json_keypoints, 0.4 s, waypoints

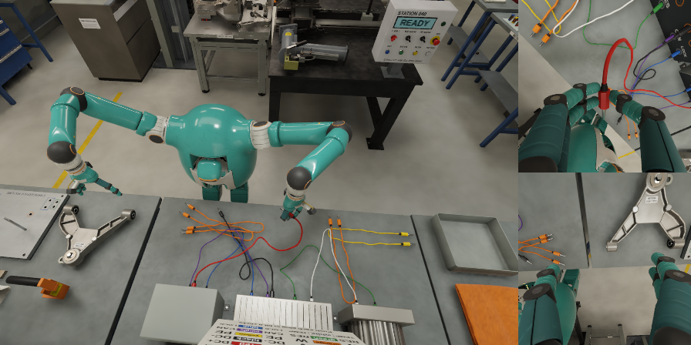R 346 -380 1145, -1 -1 -100, 0 -100 1, 126, tips 0 -75 146, 12 74 147, -12 74 147. L 373 365 1126, 0 0 -100, 77 -64 0, 11, tips 0 14 145, 12 -14 146, -12 -14 146. Base. Camera 815 285 1972, -59 -5 -80, -8 100 0
{"right": {"points": [346.7, -379.3, 1265.4, 345.6, -307.2, 1144.9, 345.8, -453.3, 1146.0], "thumb": [0.0, -74.9, 145.6], "index": [11.5, 73.7, 146.7], "middle": [-11.5, 73.7, 146.7]}, "left": {"points": [373.2, 365.1, 1246.0, 385.1, 355.1, 1126.0, 361.5, 374.8, 1125.9], "thumb": [0.0, 13.6, 145.3], "index": [11.5, -14.2, 146.3], "middle": [-11.5, -14.3, 146.3]}, "base": [0.0, 0.0, 0.000]}

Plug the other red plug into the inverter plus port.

{"right": {"points": [346.6, -379.4, 1265.3, 345.5, -307.3, 1144.7, 345.7, -453.4, 1145.9], "index": [11.5, 73.6, 146.8], "middle": [-11.5, 73.6, 146.8]}, "left": {"points": [393.8, 345.5, 1218.6, 402.6, 340.3, 1098.7, 384.0, 347.9, 1098.6], "thumb": [0.0, -4.0, 136.9], "index": [11.5, -2.2, 141.3], "middle": [-11.5, -1.1, 141.7]}}
